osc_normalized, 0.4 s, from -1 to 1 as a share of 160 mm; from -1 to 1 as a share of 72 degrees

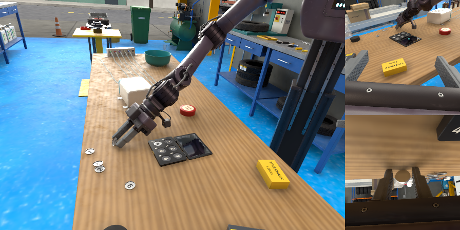R 553 -521 817, 65 -40 -64, 52 85 0, 31. L 339 67 960, 28 -95 -13, -94 -25 -21, 110. Camera 964 -135 1228, -78 -39 -49, -48 87 7

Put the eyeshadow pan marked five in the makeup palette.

[0.003, 0.004, 0.031, 0.000, 0.000, 0.000, 0.34, 0.000, 0.000, 0.000, 0.000, 0.000, 0.000, -1.00]
